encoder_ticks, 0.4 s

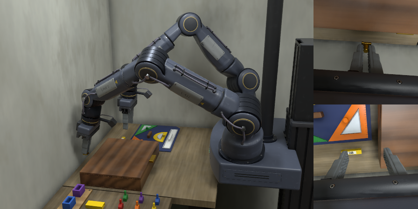R joints -28 50 -14 83 -13 51 28, 537 -50 115, 7 0 -100, 1 100 0, 64. L joints 0 57 10 69 -40 48 26, 650 153 79, 24 -1 -97, 3 100 0, 9. Torso joints 484. Base. Camera 92 1321 695, 21 -92 -33, -98 -22 -3
1725,2620,1894,2995,1897,2625,2363,64,2046,2697,2161,2831,1596,2597,2345,9,484,0,0,2048

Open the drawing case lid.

1501,2610,1823,3182,1848,2433,2589,64,2103,2588,2175,2930,1629,2635,2288,0,484,0,0,2048
